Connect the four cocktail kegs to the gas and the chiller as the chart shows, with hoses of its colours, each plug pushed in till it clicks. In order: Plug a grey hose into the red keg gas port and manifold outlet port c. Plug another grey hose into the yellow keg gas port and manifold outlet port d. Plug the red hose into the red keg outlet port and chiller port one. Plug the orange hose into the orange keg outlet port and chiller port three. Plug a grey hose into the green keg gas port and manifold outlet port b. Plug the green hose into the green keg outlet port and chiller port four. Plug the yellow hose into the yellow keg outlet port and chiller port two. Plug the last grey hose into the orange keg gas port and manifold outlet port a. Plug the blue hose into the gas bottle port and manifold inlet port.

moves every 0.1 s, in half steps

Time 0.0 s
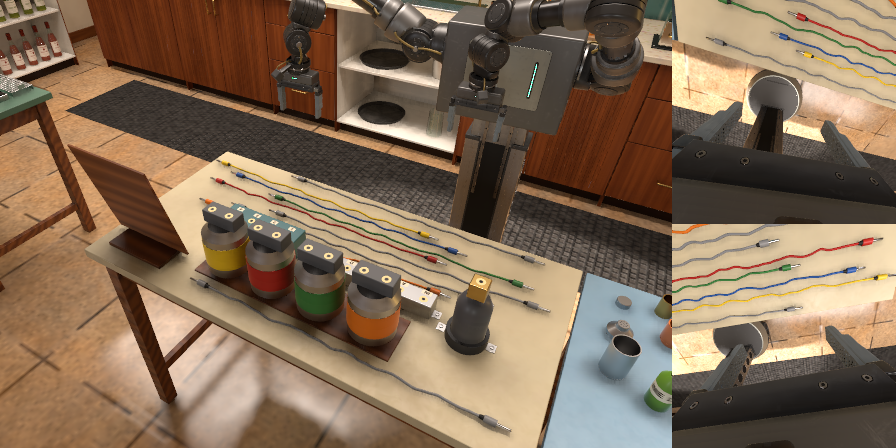C539 R474667586500600500411500545110e487576643 L591657535500600500411500545110e636566498

hold
R500496500 L500496500
R500488500e500488500 L500488500e500488500
R500474500e500474500 L500474500e500474500
R500460500e500460500 L502462501e500462500
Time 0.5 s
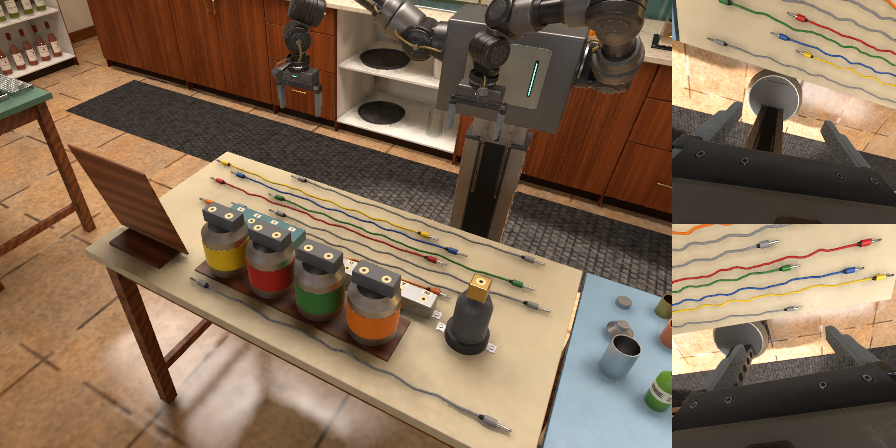C539 R474665586500600500411500545110e487573643 L591655535500600500411500545110e636563498

R502450501e502454501 L502450501e503454500
R503444500e504450501 L503444500e504448501
R503446500e503450500 L501446498e504450501
R500452500e500454500 L500454500e500454500
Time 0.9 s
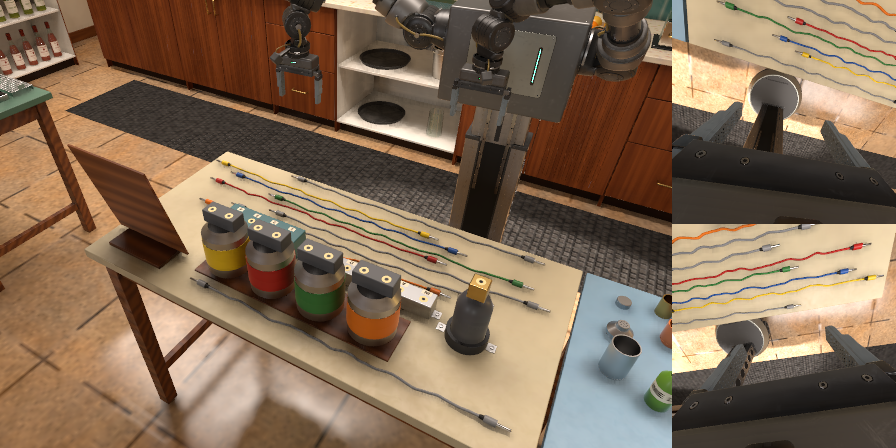C539 R474654586500600500411500545110e488564643 L591645535500600500411500545110e637554498

R500456500e500456500 L500456500e500456500
R500458500e500456500 L500458500e500456500
R500456500e500456500 L500456500e500456500
R500454500e500454500 L500454500e500454500
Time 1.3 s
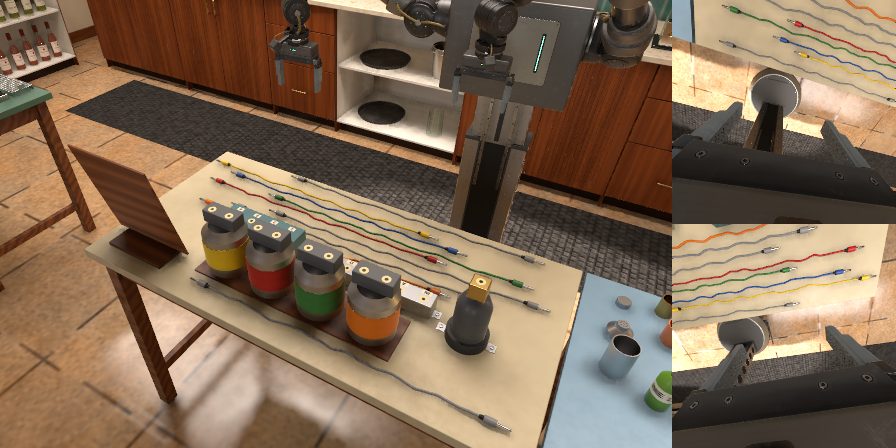C539 R474646586500600500411500545110e488555643 L591636535500600500411500545110e637545498

R500454500e500454500 L500454500e500454500
R502454501e500454500 L500454500e500454500
R500456500e500456500 L500456500e498456499
R501456498e500456500 L500456500e500456500
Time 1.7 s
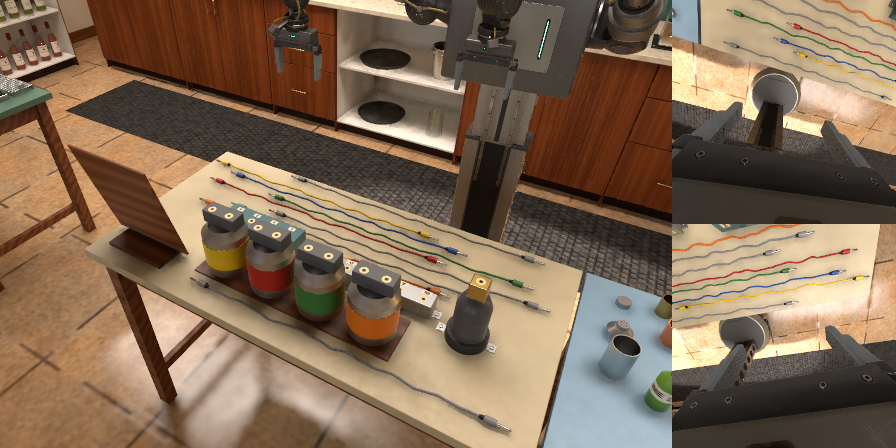C539 R474637586500600500411500545110e488546643 L591627535500600500411500545110e637536498

R501456498e500456500 L502456501e500456500
R502456501e500456500 L503458500e500456500
R502456501e499456502 L501458498e498456499
R500462500e496460499 L500462500e495460496
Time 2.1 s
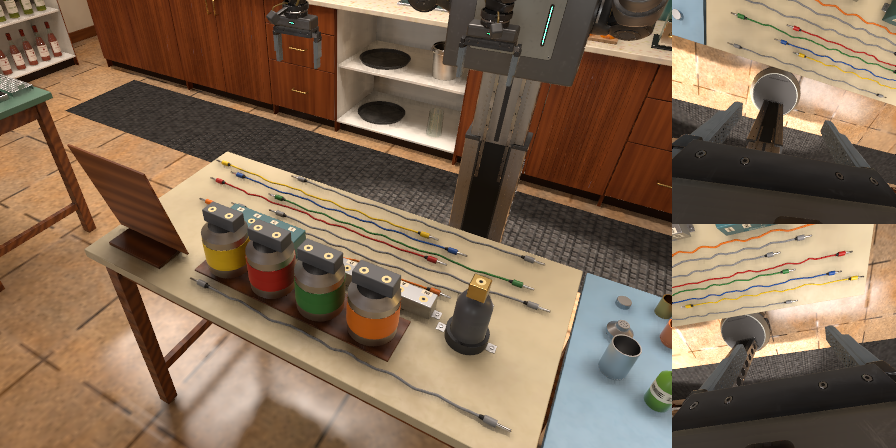C539 R474628586500600500411500545110e488537643 L591619535500600500411500545110e637527498

R500474500e494468498 L500472500e494470498
R500488500
hold
hold
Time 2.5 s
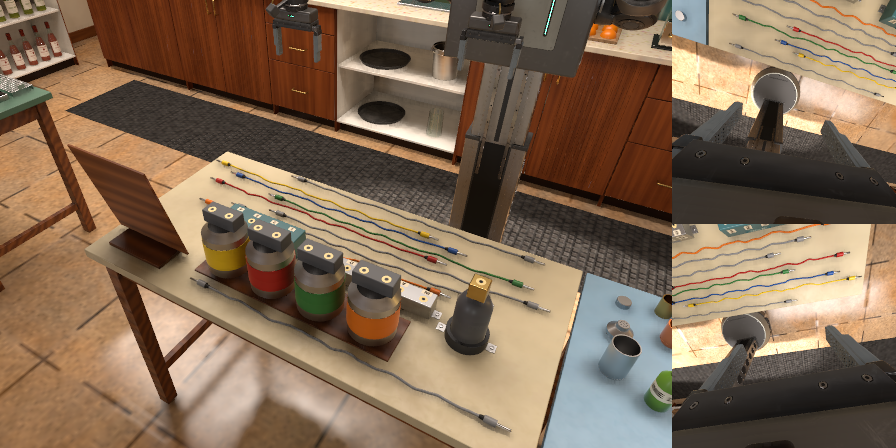C539 R474625586500600500411500545110e487533643 L591615535500600500411500545110e636524498

hold
hold
hold
B500500494
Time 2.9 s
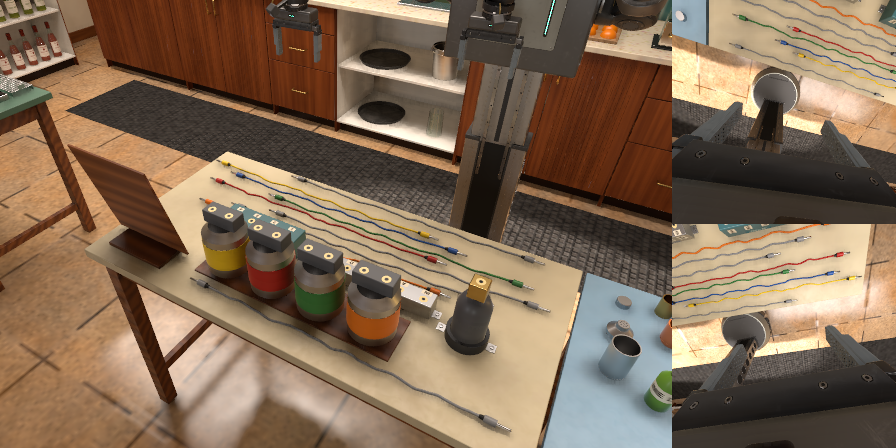C539 R474625586500600500411500545110e487533643 L591615535500600500411500545110e636524498

B500500482
B499500467
R499500504 B499500454
L498498506 B498500444
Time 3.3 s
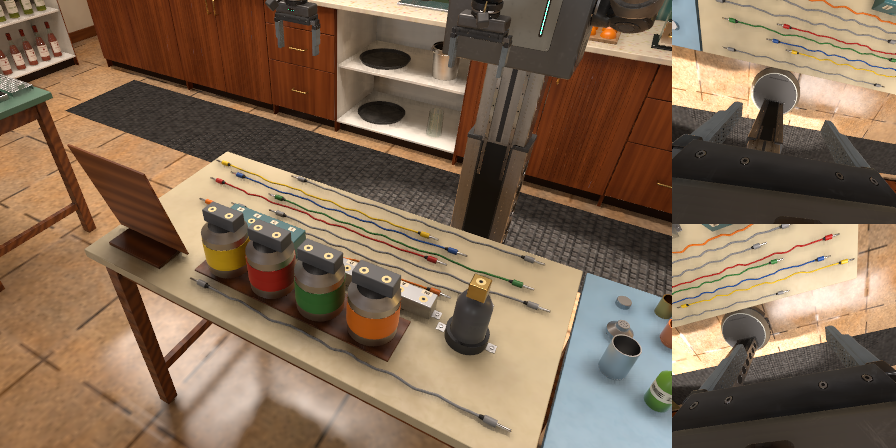C539 R473625603500600500416500554110e491533655 L584615540500600500416500554110e628524498

R499500507 L498498506 B498500435
B498500427
B498500424
B498500423
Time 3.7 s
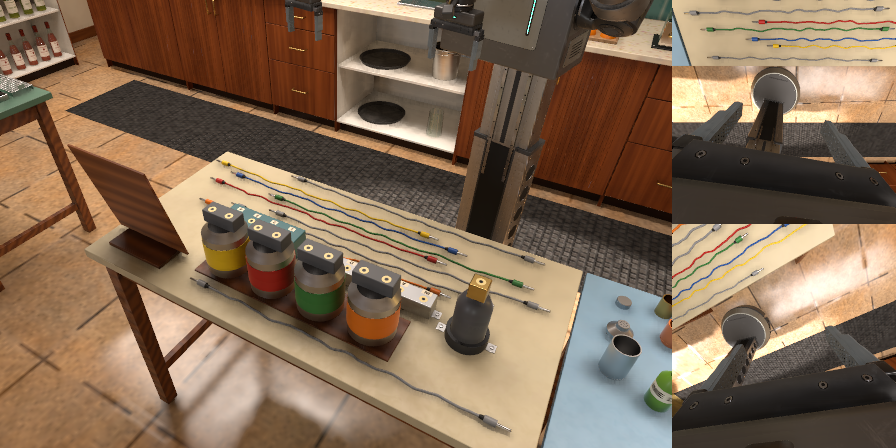C539 R477625638500600500429500571110e505534684 L572615553500600500429500571110e606524502

R503498500 B498500425
B498500429
B498500438
B499500447
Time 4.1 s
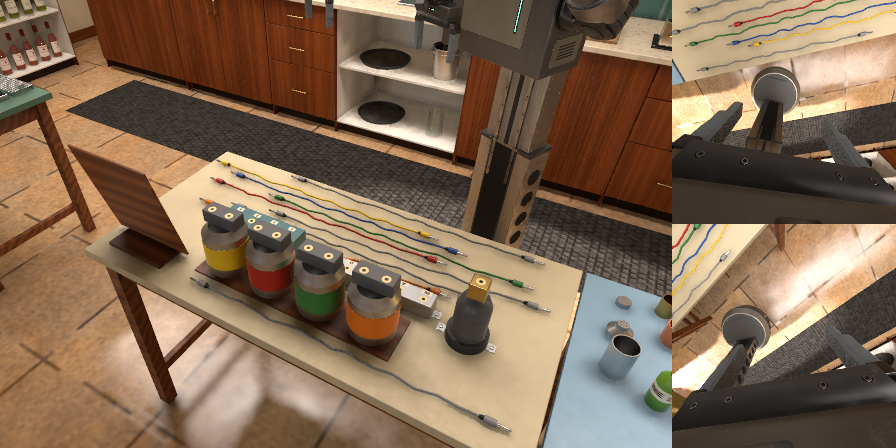C539 R488625669500600500445500583110e525534709 L563615566500600500445501583110e586524510

L503500497 B499500459
R500498494 B499500472
R498498493 B500500486
R498498493 L501500496 B504500496
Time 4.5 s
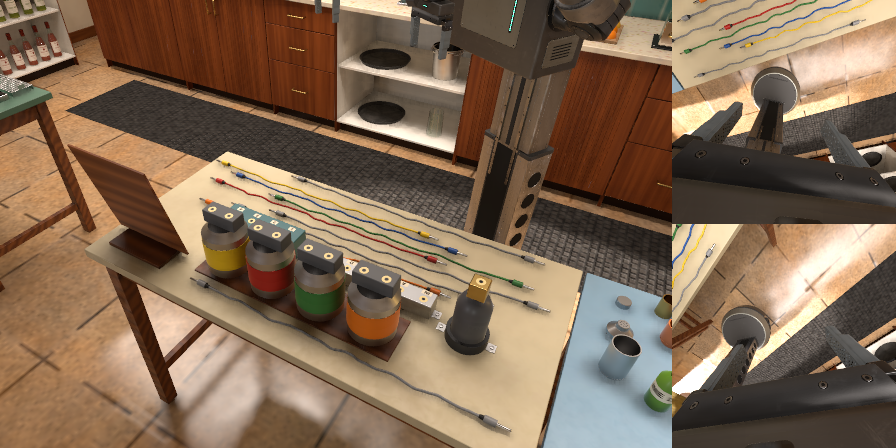C539 R493625679500600500451500587110e535534718 L561615572500600499451501587110e578524515

B512500500
B522500499
B534500498
B544500498
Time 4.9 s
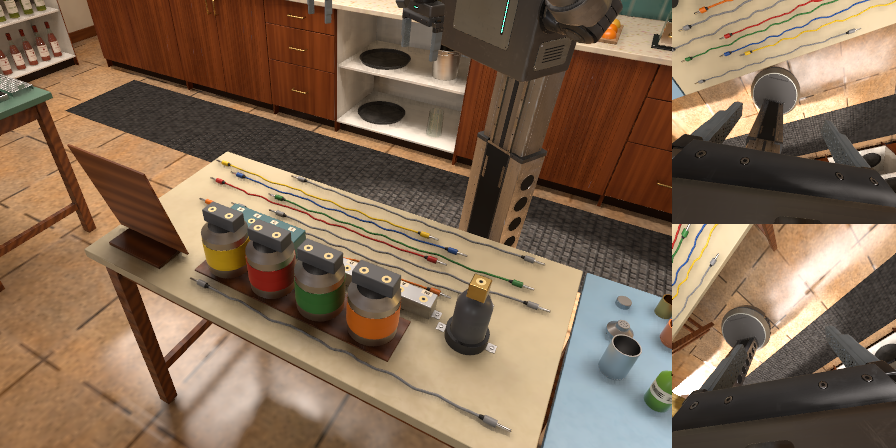C539 R484624674500600500451500587110e528533714 L553615567500600499451500587110e570524511

B552500497
B558500496
B564500495
B567500495
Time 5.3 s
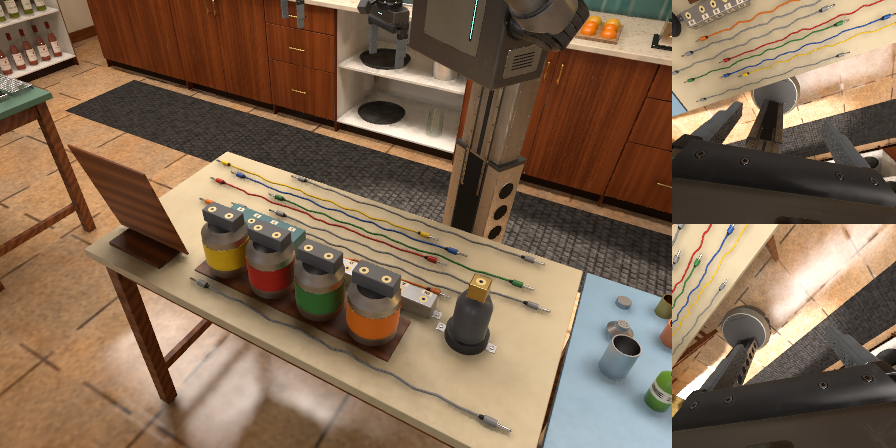C539 R462625663500600500452500588110e508533703 L529615555500600500452500588110e548524500

R500500500 B569500495
B568500495
B566500494
B561500494
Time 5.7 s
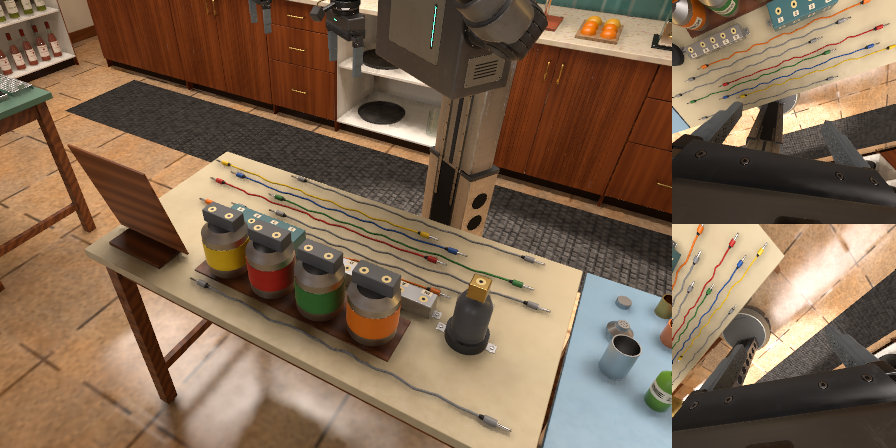C539 R437625651500600500453500588110e484533691 L503615542500600500453500588110e522524487

B556500495
B549500496
B539500497
B529500498
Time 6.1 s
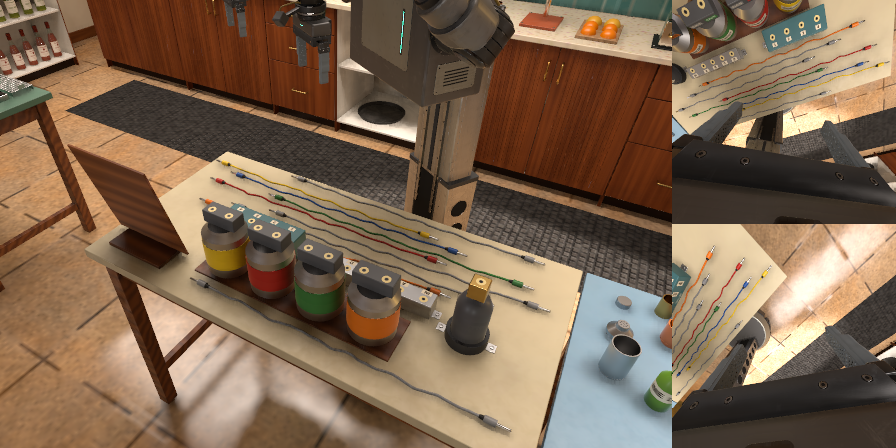C539 R421625644500600500454500589110e467533682 L485616534500600500454500589110e502524478

B519500499
hold
B503500508
B504500520
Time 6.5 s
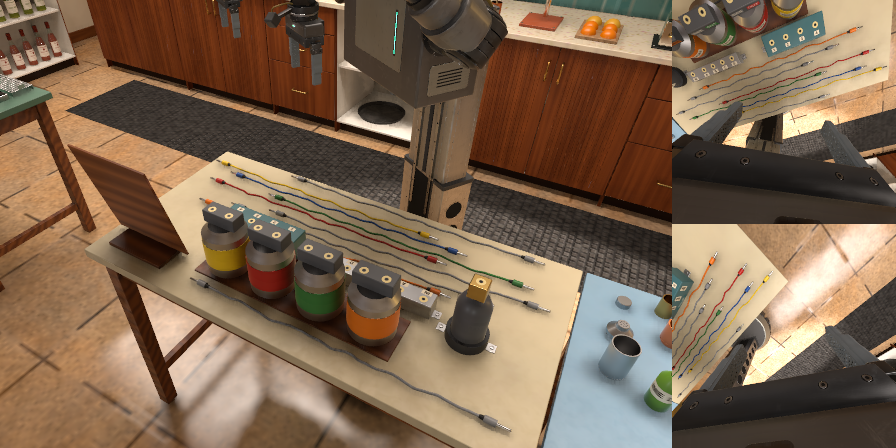C539 R417625641500600500453500588110e462533680 L483615532500600500453500588110e498524475

R503498497 B507500535
L495502490 B509500548
B512501560
R495500490 B514501567
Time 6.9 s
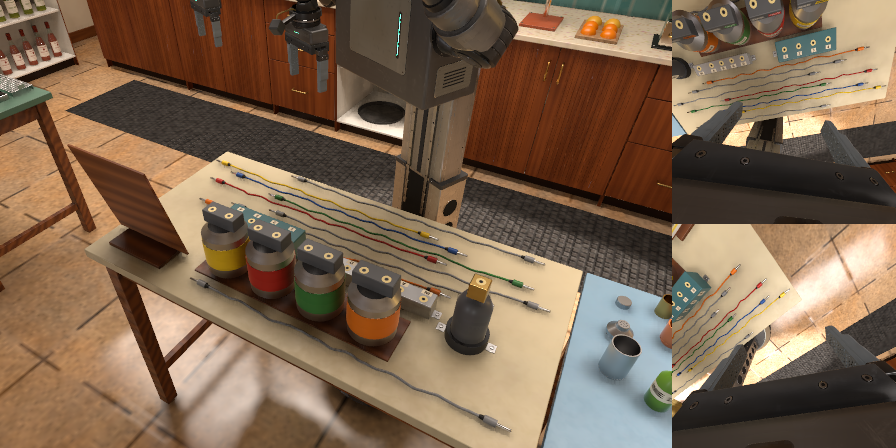C539 R403625617500600500441500580110e444533665 L484615519500600500441501580110e507524466

L503500497 B516501573
B516501574
B516501575
B515501573
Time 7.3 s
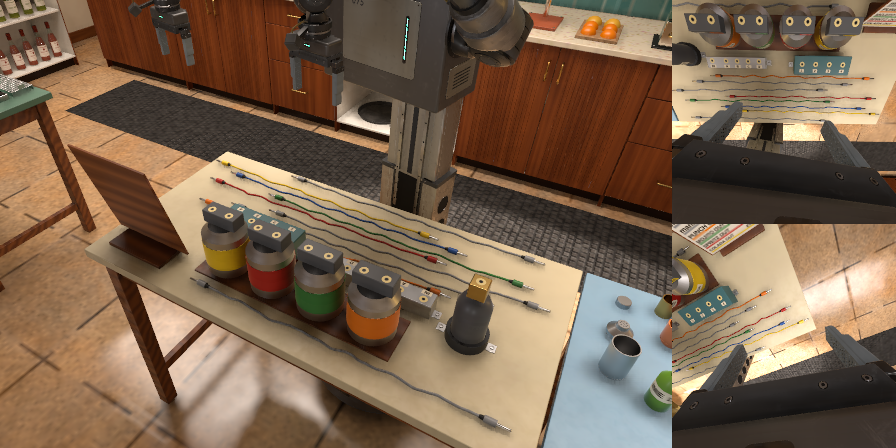C539 R390625578500600500424500565110e419533633 L491615500500600500424500565110e523524454

B514501567
B513501559
B510501548
B507500536
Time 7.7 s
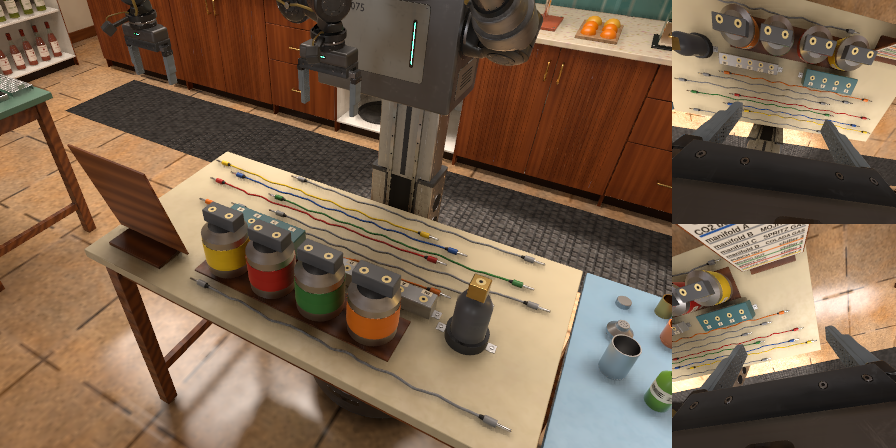C539 R385625547500600500415500552110e404533605 L498615487500600500415500552110e539524447

R502498507 B505500523
R501498508 B502500510
R499500507 L498498506
hold
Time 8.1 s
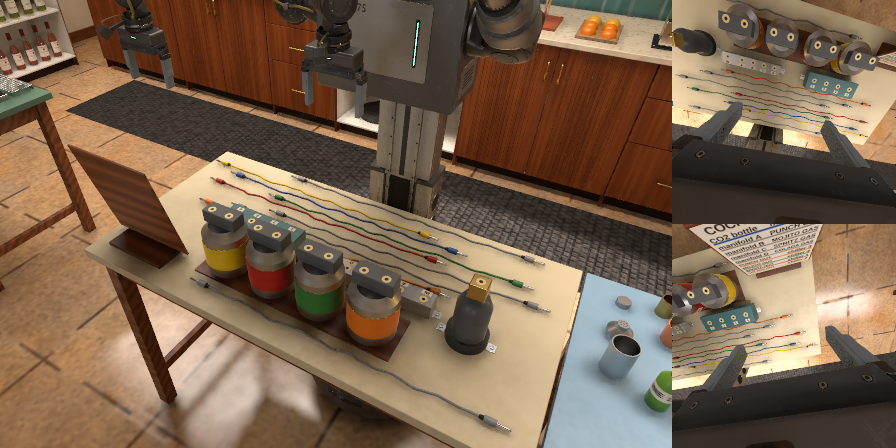C539 R385625543500600500413500550110e402533599 L499615486500600500413500550110e543524446

hold
hold
hold
hold
